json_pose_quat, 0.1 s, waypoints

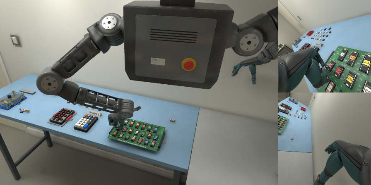R 352 -382 308, 1 -1 -100, 64 77 0, 96, tips 15 -12 123, 21 106 124, 4 106 125, -13 107 122. L 78 269 45, 0 0 -100, -56 -83 1, 4, tips 18 -33 106, 18 -60 108, 6 -44 66, -10 -41 59. Base. Camera -736 -37 803, 83 19 -52, 23 -97 1
{"right": {"position": [0.352, -0.382, 0.308], "rotation": [0.006, 0.342, 0.940, -0.001], "gripper": 0.096, "thumb": [0.015, -0.012, 0.123], "index": [0.021, 0.106, 0.124], "middle": [0.004, 0.106, 0.125], "ring": [-0.013, 0.107, 0.122]}, "left": {"position": [0.078, 0.269, 0.045], "rotation": [0.002, 0.956, -0.293, -0.001], "gripper": 0.004, "thumb": [0.018, -0.033, 0.106], "index": [0.018, -0.060, 0.108], "middle": [0.006, -0.044, 0.066], "ring": [-0.010, -0.041, 0.059]}, "base": [0.000, 0.000, 0.000]}

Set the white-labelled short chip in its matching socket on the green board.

{"right": {"position": [0.352, -0.382, 0.307], "rotation": [0.006, 0.347, 0.938, 0.000]}, "left": {"position": [0.064, 0.256, 0.042], "rotation": [-0.002, 0.981, -0.195, 0.000], "gripper": 0.000, "thumb": [0.018, -0.034, 0.105], "index": [0.018, -0.057, 0.107], "ring": [-0.010, -0.041, 0.060]}}
